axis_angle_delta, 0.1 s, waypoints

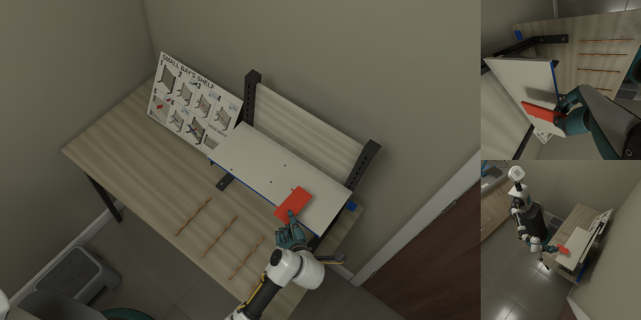R 629 -497 318, 84 55 0, 0 0 -100, 2, tips 16 37 125, 24 55 125, 7 54 125, -10 42 57, -21 41 51. Base. Camera 137 -535 1410, 48 20 -86, 40 -91 2

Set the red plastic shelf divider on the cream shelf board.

position: 0.0 0.0 0.0; rotation: -0.18 -0.24 0.95 0.5; gripper: 0.0; thumb: 0.1 1.4 -0.5; index: -0.1 -0.6 -0.2; middle: -0.1 -0.8 -0.4; ring: 0.0 0.0 0.0; little: 0.0 0.0 0.0
base: 0.0 0.0 0.0
